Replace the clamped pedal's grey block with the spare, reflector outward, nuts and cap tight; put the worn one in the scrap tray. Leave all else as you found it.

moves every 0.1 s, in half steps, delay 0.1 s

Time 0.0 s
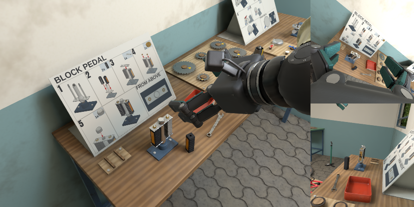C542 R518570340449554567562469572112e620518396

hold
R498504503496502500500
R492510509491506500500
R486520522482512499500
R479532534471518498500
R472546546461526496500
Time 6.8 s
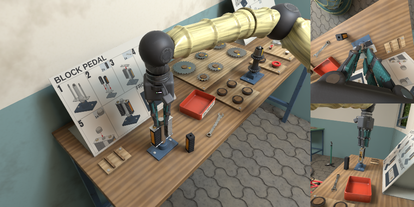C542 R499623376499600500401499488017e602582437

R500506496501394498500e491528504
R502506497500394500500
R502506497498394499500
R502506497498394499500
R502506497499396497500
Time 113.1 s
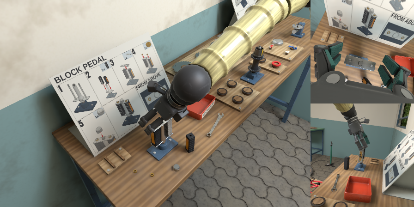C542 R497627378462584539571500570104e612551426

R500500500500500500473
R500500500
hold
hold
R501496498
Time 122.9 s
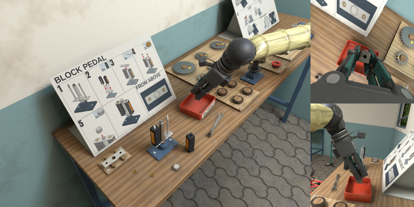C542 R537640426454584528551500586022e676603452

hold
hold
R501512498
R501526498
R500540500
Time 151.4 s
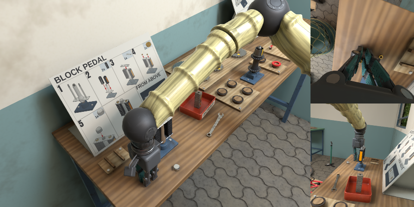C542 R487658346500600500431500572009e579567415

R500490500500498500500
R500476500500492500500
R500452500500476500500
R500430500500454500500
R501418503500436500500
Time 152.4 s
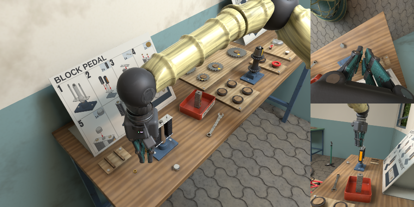C542 R488629349500600500400500492009e585563418

R521444544500412500500
R530466561501414498500e538530542
R534488567501424498500
R533504564501438498500
R525514549501454498500
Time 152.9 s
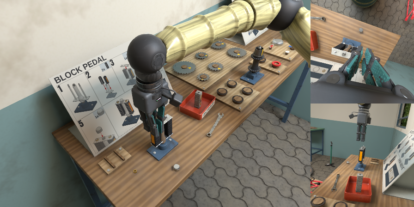C542 R495618363499600500433500426009e595569427

R515520527500470500500
R505518512500486500500
R503510504501496498500
hold
hold
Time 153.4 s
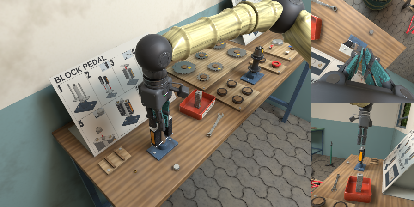C542 R498622369500600500449500414009e600573432

hold
R498504499
R499510497
R499514497
R501512498
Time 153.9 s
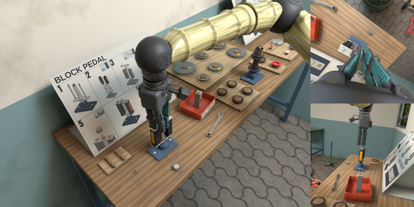C542 R498623368500600500448500414009e599573432

hold
hold
R499500497
hold
R499500497500502500496
R497500494500522500500
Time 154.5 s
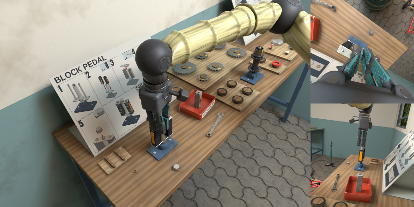C542 R498625368500600500448500414009e599574432

R493500492500548500500
R490500490499574502500
R488500489499594502500
R484500491499604502500
R483500493500608500500
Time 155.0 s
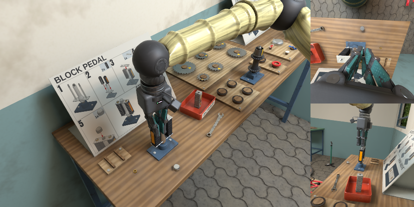C542 R496625367500600500408500460009e598570430

R481500496502608501500
R482500499501610503500e495476484
R484500505501608503500
R484500507501610503500
R487500511502610501500
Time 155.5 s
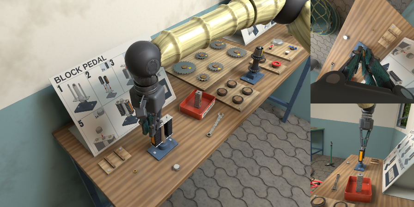C542 R492625367500600500417500556009e597562425

R489500512502612501500
R492500514502612501500
R496500516502614501500
R500500516502616501500
R505500516502614501500
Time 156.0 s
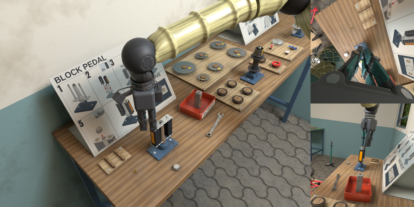C542 R490625371500600499508501600009e598554420

R507500513503600499500
R506498510503580499500
R504498505503552499500
hold
R500498500500504500500
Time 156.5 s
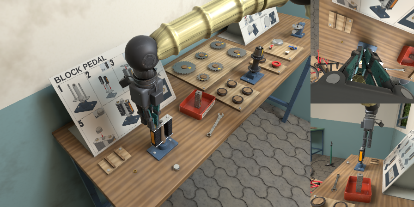C542 R491625374500600500572500570009e601545416

hold
hold
R497496496500476500510
R495492493500446500507
R494492490500420500500
R494496485500402500500
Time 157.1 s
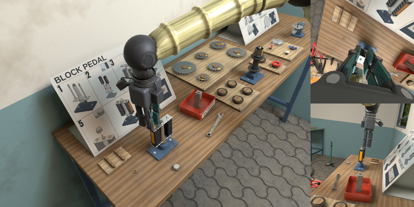C542 R490624373500600500551500586017e601547417

R496500482500392500500
R498500483500390500500
R503500483498390499500
R507500483498390499500
R510500487500392500500
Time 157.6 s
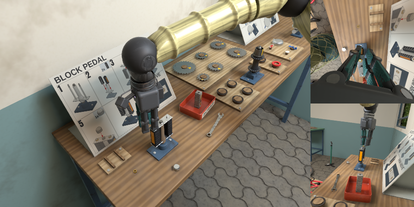C542 R490624369500600500455500589017e598556421

R511500488500390500500
R513500489500390500500
R516502493500390500500e501538523
R517500498498390499500
R516502500499392497500
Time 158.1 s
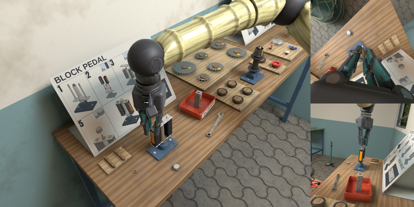C542 R494624366499600500400499509017e597564427

R515502502501396498500
R512504502500408500500
R511506504498426499500
R506506506500456500500
R502502501500482500500
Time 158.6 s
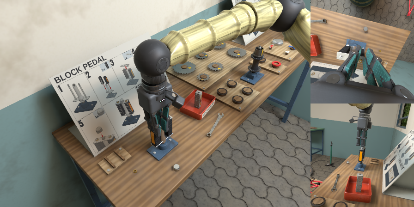C542 R497625368500600500426500433017e599572431

hold
hold
R497502498500526500491
R493502496500554500500
R488500493500578500500
